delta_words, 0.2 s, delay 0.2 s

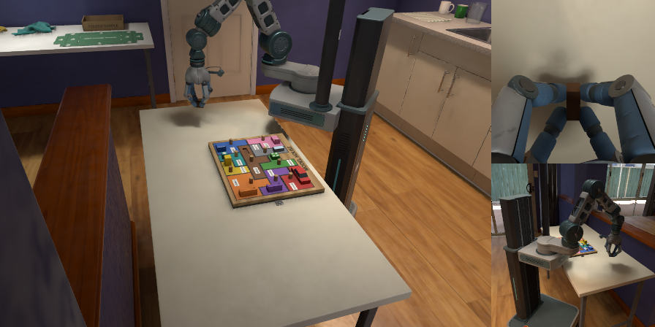R -184 625 1398, -1 100 0, -77 -1 -63, 22, tips 0 -20 156, 21 0 157, 0 21 157, -21 0 157. Base. Camera 729, 1 56 83, 100 -3 0

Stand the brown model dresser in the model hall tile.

R right 66 down 1 near 84 cw 24 close 14t500509496i486500493m500487494r513500494 B500500500
